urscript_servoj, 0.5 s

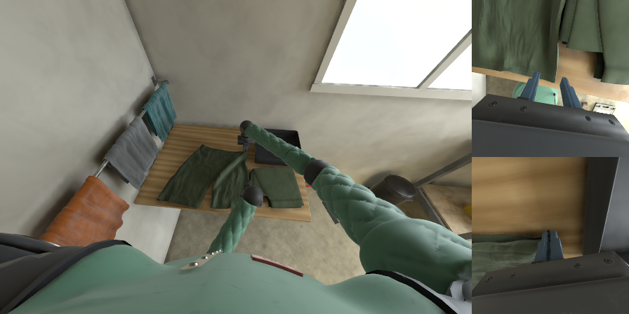R joints 50 9 -66 56 49 -80 37, 882 13 824, 0 0 -100, 9 -100 0, 4. L joints -12 -2 -32 115 -14 -95 27, 470 -37 843, 20 0 -98, 0 -100 0, 41. Torso joints 934. Base. Head 6 52. Camera 137 6 1686, 61 6 -79, 10 -100 0
servoj([0.8746, 0.1539, -1.1520, 0.9726, 0.8477, -1.3917, 0.6444]) # right
rq_move(246) # right
servoj([-0.2049, -0.0408, -0.5501, 2.0063, -0.2472, -1.6606, 0.4763]) # left
rq_move(160) # left
set_torso([0.934])
set_base([0.000, 0.000, 0.0000])
set_head([0.0983, 0.9016])

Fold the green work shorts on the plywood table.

servoj([0.8748, 0.1541, -1.1523, 0.9729, 0.8481, -1.3920, 0.6421]) # right
rq_move(255) # right
servoj([-0.2157, -0.0252, -0.5555, 1.9892, -0.2621, -1.5906, 0.4914]) # left
